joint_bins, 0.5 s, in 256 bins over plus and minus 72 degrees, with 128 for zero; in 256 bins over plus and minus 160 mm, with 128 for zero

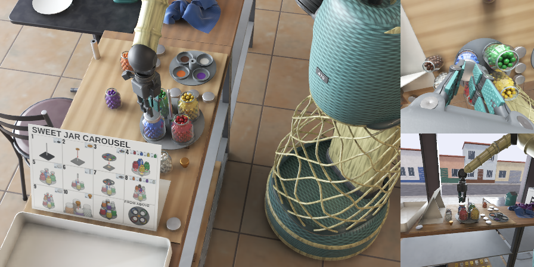R joints 137 32 27 108 -55 -52 -66, 715 -238 974, 0 1 -100, -95 -31 -1, 20. Torso joints 628. Base. Camera 1120 878 2388, -28 -53 -80, -87 50 -3

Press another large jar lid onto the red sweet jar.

130 129 128 128 129 127 128 46 128 128 128 128
